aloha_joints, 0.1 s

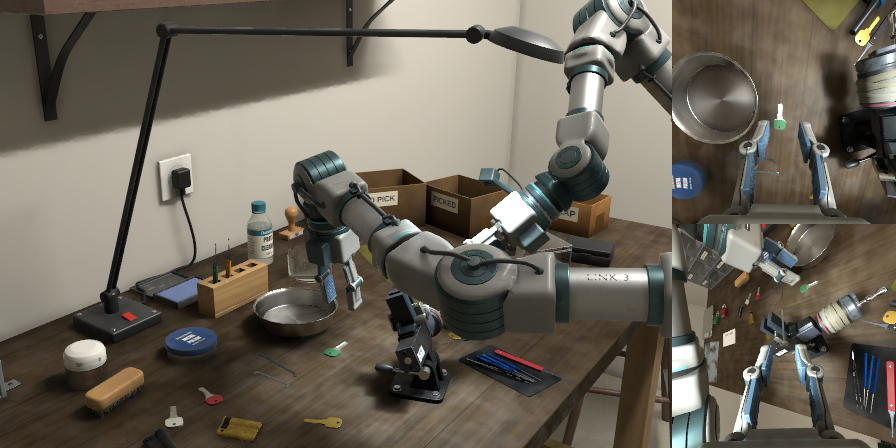R joints 142 3 -118 123 -117 51 -15, 439 102 1044, 68 31 -67, -23 -77 -59, 30. L joints 86 13 -61 54 79 -100 -65, 637 82 960, -5 -23 -97, -98 21 0, 38. Torso joints 307. Base. Camera 226 1112 1471, 36 -87 -33, -93 -37 -1
[1.499, 0.231, -1.065, 0.937, 1.384, -1.753, -1.126, 0.39, 2.482, 0.053, -2.062, 2.145, -2.036, 0.882, -0.266, 0.31, 0.307, 0.000, 0.000, 0.000]

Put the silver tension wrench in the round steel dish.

[1.482, 0.230, -1.071, 0.929, 1.374, -1.738, -1.142, 0.39, 2.468, -0.014, -2.061, 2.133, -2.074, 0.954, -0.190, 0.31, 0.307, 0.000, 0.000, 0.000]
